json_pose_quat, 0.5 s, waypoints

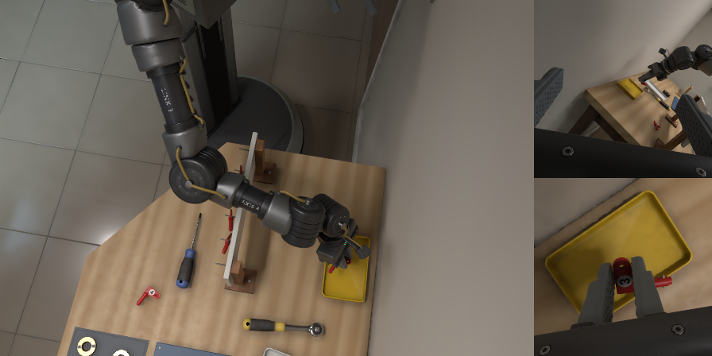R 659 -329 86, 42 -4 -91, 13 -99 10, 18. L 303 189 225, 83 -56 1, -52 -75 40, 110. Camera 651 -637 1325, -21 27 -94, 79 62 0
{"right": {"position": [0.659, -0.329, 0.086], "rotation": [0.034, 0.974, 0.072, 0.211], "gripper": 0.018}, "left": {"position": [0.303, 0.189, 0.225], "rotation": [0.345, 0.700, -0.064, 0.623], "gripper": 0.110}}

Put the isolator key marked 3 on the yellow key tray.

{"right": {"position": [0.663, -0.325, 0.076], "rotation": [0.035, 0.975, 0.070, 0.208], "gripper": 0.000}, "left": {"position": [0.302, 0.189, 0.225], "rotation": [0.344, 0.699, -0.064, 0.623]}}
